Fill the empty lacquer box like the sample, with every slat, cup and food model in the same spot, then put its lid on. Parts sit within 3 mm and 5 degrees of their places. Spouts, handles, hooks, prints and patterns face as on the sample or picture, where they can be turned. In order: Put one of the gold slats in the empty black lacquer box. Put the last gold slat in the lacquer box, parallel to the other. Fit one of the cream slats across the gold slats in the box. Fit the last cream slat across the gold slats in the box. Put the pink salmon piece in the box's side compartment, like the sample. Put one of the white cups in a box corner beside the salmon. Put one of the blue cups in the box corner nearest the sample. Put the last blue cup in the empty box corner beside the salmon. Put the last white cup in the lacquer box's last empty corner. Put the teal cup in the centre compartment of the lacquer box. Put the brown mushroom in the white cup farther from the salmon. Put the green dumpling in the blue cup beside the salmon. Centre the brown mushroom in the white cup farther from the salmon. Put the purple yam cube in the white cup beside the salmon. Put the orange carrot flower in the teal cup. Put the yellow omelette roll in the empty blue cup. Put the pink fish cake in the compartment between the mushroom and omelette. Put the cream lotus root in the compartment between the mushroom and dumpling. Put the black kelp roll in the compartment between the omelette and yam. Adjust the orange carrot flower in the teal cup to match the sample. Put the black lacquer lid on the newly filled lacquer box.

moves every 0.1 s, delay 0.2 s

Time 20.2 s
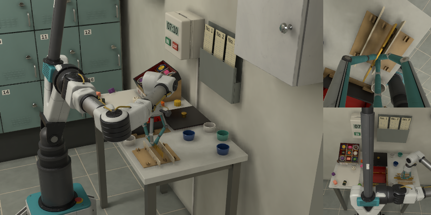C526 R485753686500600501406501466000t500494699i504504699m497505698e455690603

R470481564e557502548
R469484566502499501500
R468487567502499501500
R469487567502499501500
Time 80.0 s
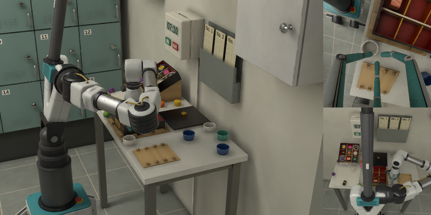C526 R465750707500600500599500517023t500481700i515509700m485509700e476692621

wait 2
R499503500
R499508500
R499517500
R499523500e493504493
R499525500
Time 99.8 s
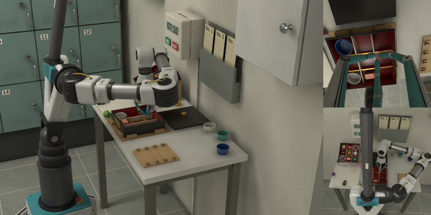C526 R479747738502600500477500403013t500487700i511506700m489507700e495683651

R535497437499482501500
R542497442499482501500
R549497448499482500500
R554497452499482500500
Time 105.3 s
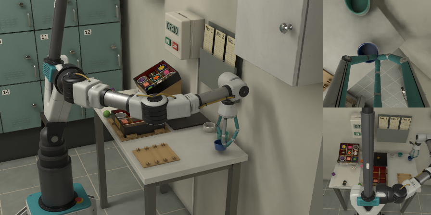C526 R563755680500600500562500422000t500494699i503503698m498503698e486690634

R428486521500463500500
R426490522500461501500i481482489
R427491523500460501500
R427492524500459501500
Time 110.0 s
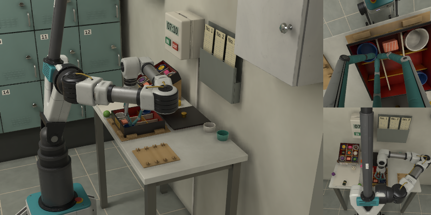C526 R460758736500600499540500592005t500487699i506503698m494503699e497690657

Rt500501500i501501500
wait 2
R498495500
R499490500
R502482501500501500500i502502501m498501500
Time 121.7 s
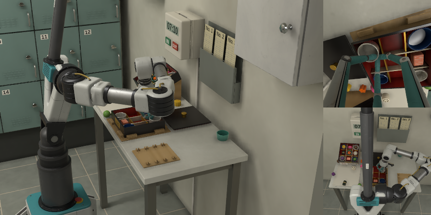C526 R481755745509598518408501540000t500493698i503503698m496504699e492687645

hold
R499500501
hold
hold
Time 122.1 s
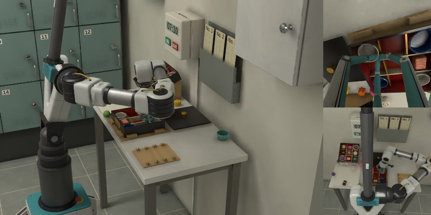C526 R481758744509598518408501540000t500493698i503503698m496504699e492689644

Rt500510496i487492494m513492494
Rt500501500i499500500m500500501
Rt500499500i501500500m499500500
Rt500499500i501501500m498501500
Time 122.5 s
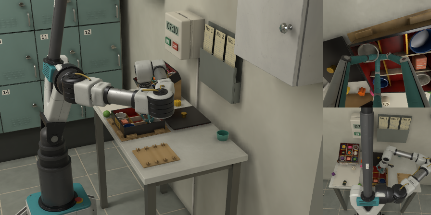C526 R481758744509598518408501540000t500492698i504503699m496504699e492689645

Rt500499499i501501499
Rt500499499i502502500m497502500
Rt500499499
Rm496502501
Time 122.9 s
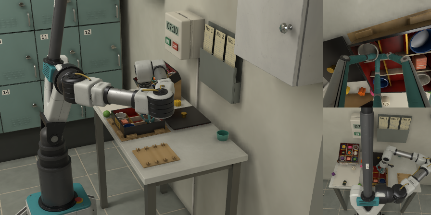C526 R481758744509598518408501540003t500489698i506504698m494504699e492689645

Ri502502501m497503501
Rt500501501m496503501
Rt500502500i503502501
hold
Rt500501500m496503502
Ri503502501
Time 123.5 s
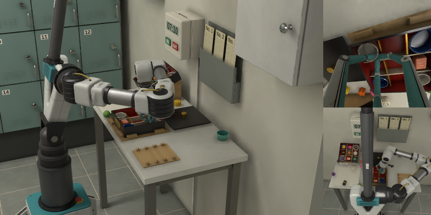C526 R481758744509598518408501540004t500490698i506505698m493505698e492689645

Rm496504502
R499497501i504502501
R498493501
R500486500i504502501
R504480499i501501501m499501501
R516475496500501499500t500499500i501500500m500499499
R532474491499502499500t500498501
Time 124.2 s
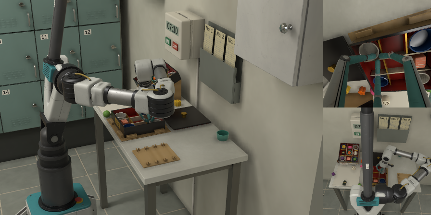C526 R481757745509598518408501540010t500490698i510507699m490508700e492688645

R549477486498504498500t500498501m499498500
R561482483498506498500e491495483
R567488481498508497500t500499500e492497485
R569492480498508497500e493498487
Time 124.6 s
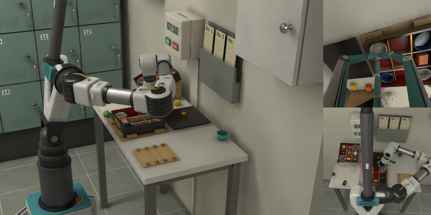C526 R492748741511598517409503542012t500488699i510507699m489507700e490685640

R570494480498508496500t500499500e495499491
R571495480498508496500
R571495480498509496500
R571495480498509496500i501500500
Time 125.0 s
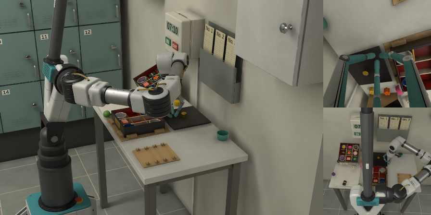C526 R512746736514598514413505549012t500487699i510507699m489506700e488684638

R570495480498509496500
R570496480499508495500
R568499480499508495500
R564503481499506496500
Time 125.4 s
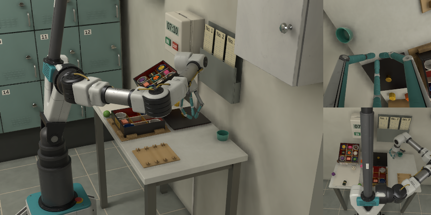C526 R538745728519598510419510557013t500487699i511507699m489506700e489684640

R552508485499505497500
R534513491
R517513495e503503505
hold
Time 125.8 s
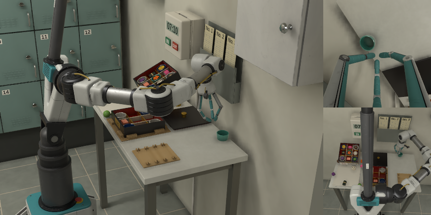C526 R558747722522597508423512563013t500487699i511507699m489506700e491685643

hold
R499500500500500499500
hold
hold
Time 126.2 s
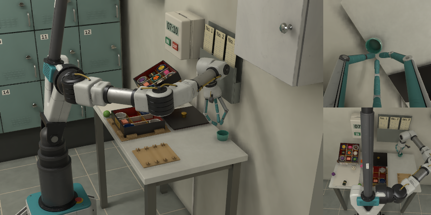C526 R562750721523597508424513563013t500487699i511507699m489506700e491685644

hold
R498504501t500495500i504502500m496502499
R497509501
R497516501t500497500m497502500
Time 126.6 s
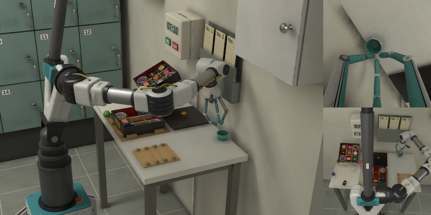C526 R562750721524597508424514563013t500487699i512507699m488506700e491685643

R497519500
R497521500
R498520500
R498518501
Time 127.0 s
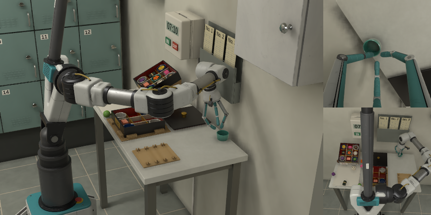C526 R561756721524597508424514563022t500483699i515509699m485509700e491688643

R498514500
R499508501
hold
hold
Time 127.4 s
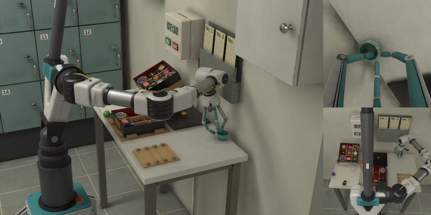C526 R561761721524597508424514563022t500483699i515509699m485509700e491690643

hold
R498499500
hold
Rt500503500i498499500m503499500
Rt500505500i496498500m505498500
Rt500505500m504497500
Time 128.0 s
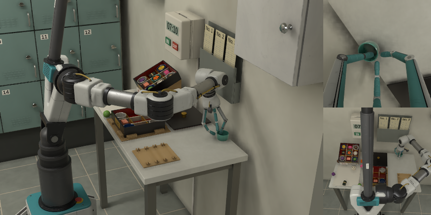C526 R561762721524597508424514563021t500484699i515508699m485508700e491690643

Rt500505500i496498500m504497500
Rt500505500i496498500m504497500
Rt500505500i496498500m505498500
Rt500501500i496498500m505498500
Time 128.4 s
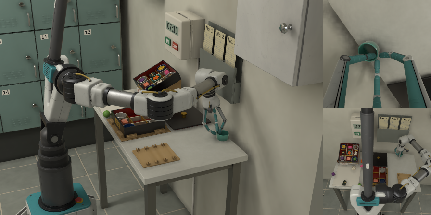C526 R561762721524597508424514563008t500490700i510506699m491505700e491690643

Rt500499500i496498501m500500499
Ri496497500m499500499
Ri496497500
Rt500510496i491494495m511493496
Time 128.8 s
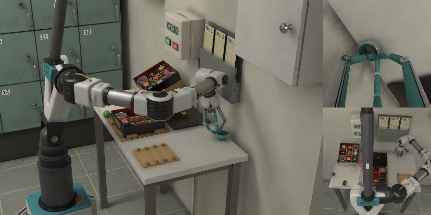C526 R561762721524597508424514563004t500490700i505504700m493505699e491690643

Rt500518493i483489490m521487491
R499497501t500523490i476485486m527484486
R499493501i475485486
R497486501m525485487
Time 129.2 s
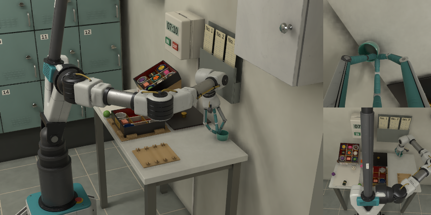C526 R561762721524597508424514563000t500492699i504503699m496503698e491690643

R489476503t500520492
R478469507
R462468513
R448472517501500501500
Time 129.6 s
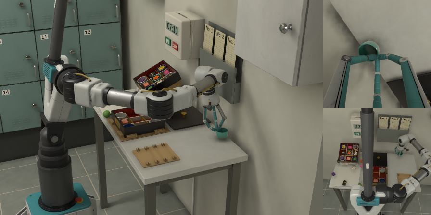C526 R559758722524597508424513563000t500493698i504503699m496503698e491689642

R438479520501500502500
R433483521502499503500e496493493
R431487522
R431489522501499503500
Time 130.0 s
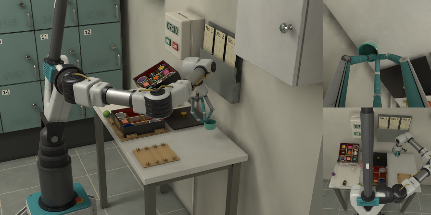C526 R544749727523597509424512563000t500493698i504503699m496503698e490686640

R431490522502499503500
R430490523502499503500
R430490522502499503500
R430490522502499503500
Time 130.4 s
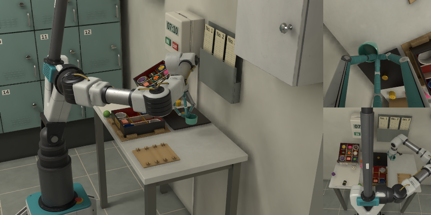C526 R522746734521597511423509563000t500493698i504503699m496503698e489684639

R431490523502499503500e507494517
R431490522502499503500e508492520
R431490522501499503500e510491524
R430491522501500503500e511490530
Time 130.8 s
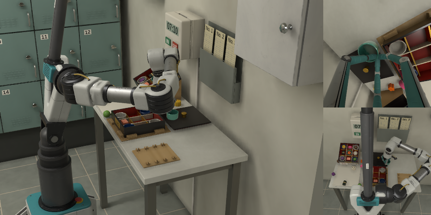C526 R497743743518597514422505562000t500493698i504503699m496503698e492682645

R431492522502500503500e511491533
R431493523502499503500e511489538
R436499521
R443505518501499502500
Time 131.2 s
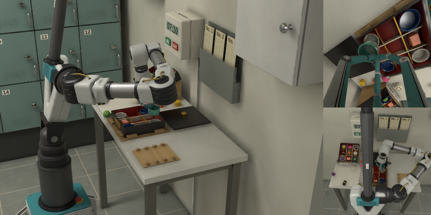C526 R478741749515598515422503562000t500493698i504503699m496503698e495679653

R460512512
R477515507
hold
R496506501
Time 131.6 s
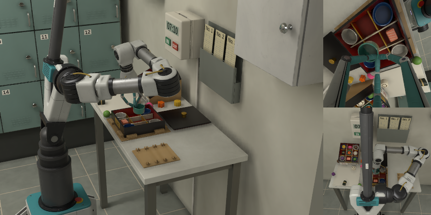C526 R462743755514598516421501561000t500493698i504503699m496503698e498676667

hold
hold
hold
R498501498500495500500
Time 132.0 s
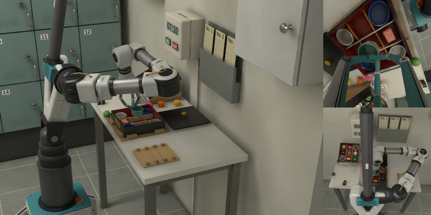C526 R460745755513598517421500561000t500493698i504503699m496503698e499678669

R496503496500490500500
R496508495501487500500
R496514496501487500500
R498520498500490500500
R498523499
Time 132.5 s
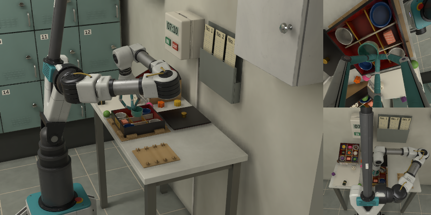C526 R460747754511598518415500553000t500493698i504503699m496503698e499680666

R498522500
R498519500
R498514501
R499510501
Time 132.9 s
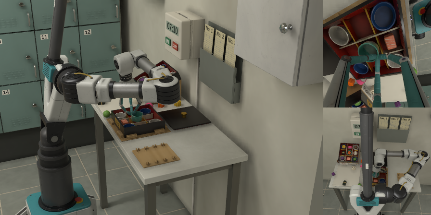C526 R459754753510598519412500547000t500493698i504503699m496503698e499684665

hold
hold
hold
hold
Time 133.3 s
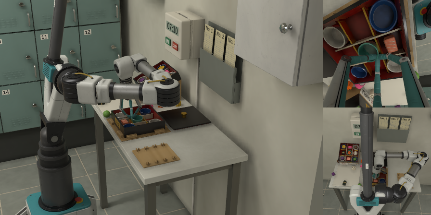C526 R459758754510598519412500547000t500493698i504503699m496503698e499687665

Rt500510496i487492494m513492494
Rt500499500i500500501m500500501
Ri501500500m499500500
Rt500499500i501501500m499501500
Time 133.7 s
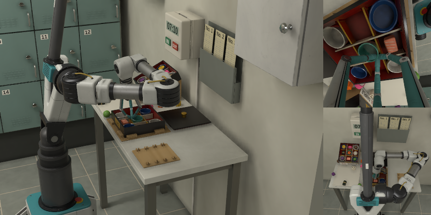C526 R459758754510598519412500547000t500492698i504503699m496503698e499687665

Rt500499499i502501499m499501499
Rt500498499m498501499
Rt500498500i502501500
Rt500499500m499500500
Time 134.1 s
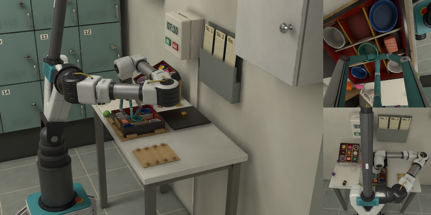C526 R459758754510598519412500547005t500489698i506505699m493505698e499687665

Rt500502500
Rt500502500
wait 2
R498495500e499496495
R499491500i502501500e499493494
R500484500m499500500
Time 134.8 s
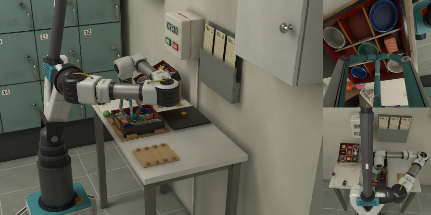C526 R459758754510598519412500547006t500490698i507505699m492505698e499687665

R502477500t500499501i503501500m498501501
R511467500499500501500t500498501m497501501
R520458500497500502500t500498501
R531451500495500503500i501500500
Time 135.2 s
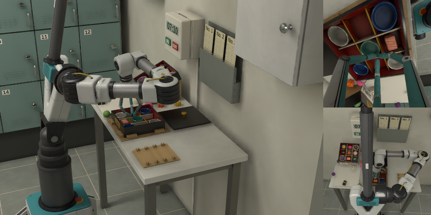C526 R460751753510598519412500547010t500489699i510506699m491506699e498683664

R539448499493500503500t500499500
R545447499492500504500
R548448498492500504500
R550449498492500504500e497481502
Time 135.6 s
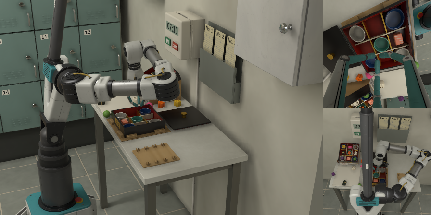C526 R470738753507599514412500547012t500488699i511506699m490506699e497678662

R550451498492500503500e497478505
R548456498493500503500e497478507
R544462498494500502500e496476507
R535475499496500501500e496481503
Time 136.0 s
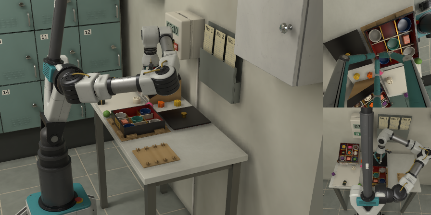C526 R486722751502600505412499547012t500487699i511506699m490506699e496672662

R525487499497500500500
hold
R505499500
hold
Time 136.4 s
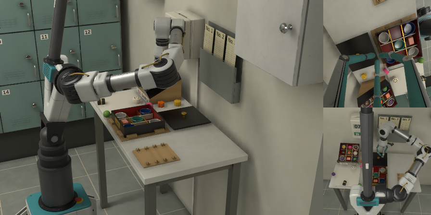C526 R497715750500600500412500547012t500487699i511506699m490506699e495665664

hold
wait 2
B500504500
B500511499
B501520499
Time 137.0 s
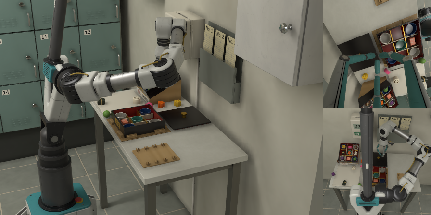C526 R498715750500600500412500547012t500487699i511506699m490506699e495665665

B501529499
B501537498
B501544498
B501550498
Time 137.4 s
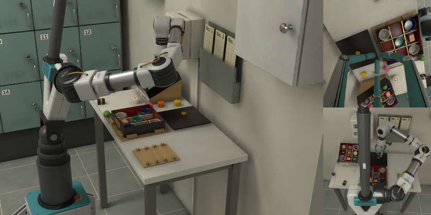C526 R496715756500600500412500548012t500487699i511506699m490506699e492665672

B502555497
B502560497
B502564497
B502567497
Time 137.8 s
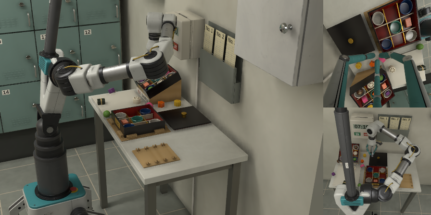C526 R486715778500600500412500548012t500487699i511506699m490506699e481664697

B502570496
B502571496
B502572497
B502571497
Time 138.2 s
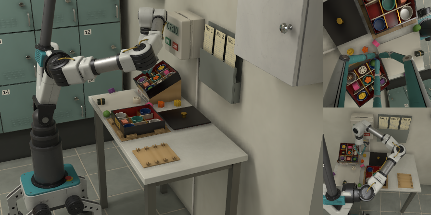C526 R476715800500600500413500549012t500487699i511506699m490506699e472665715

B502570497
B502567497
B502563497
B502558497
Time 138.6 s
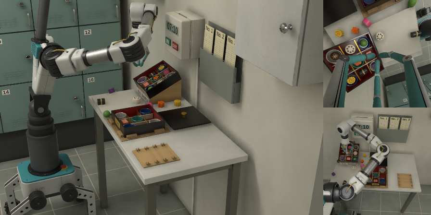C526 R465715828500600500413500550012t500487699i511506699m490506699e460665742

B502553497
B501548498
B501541498
B501534498
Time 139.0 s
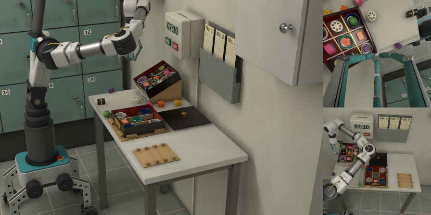C526 R455715852500600500414500551012t500487699i511506699m490506699e448665768

B501526499
B500518499
B500509500
hold
